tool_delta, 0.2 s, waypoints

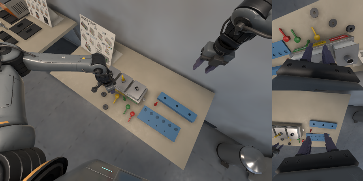R 304 410 273, 0 100 1, 94 0 -34, 46. L -174 686 275, 0 100 0, -46 0 89, 34. Base. Head 19 69. Camera 869, 0 93 36, 100 0 0

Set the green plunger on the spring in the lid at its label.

R500499500500500500500 L466473533500500471500 B500500500 E500499
